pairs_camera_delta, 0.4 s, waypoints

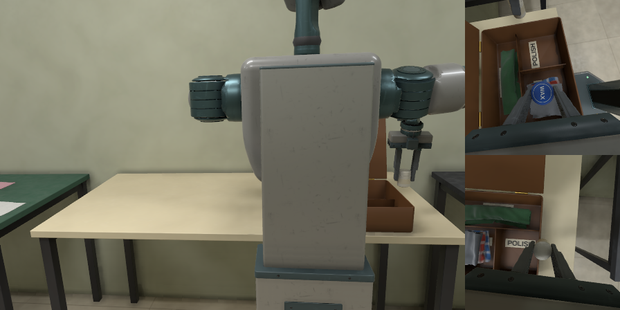R 609 78 1258, 6 92 39, 98 2 -19, 41. L 338 106 1259, 41 90 16, -13 23 -96, 57. Base. Camera 535, -4 -97 -23

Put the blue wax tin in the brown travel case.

R: position x=-1 y=+0 z=+1 rotation rx=+0.0 ry=+0.0 rz=-0.2 grip=-5 | L: position x=-1 y=+0 z=+1 rotation rx=+0.0 ry=+0.0 rz=-0.1 grip=-5 | base forward=+0 left=-68 turn_left=+0.0
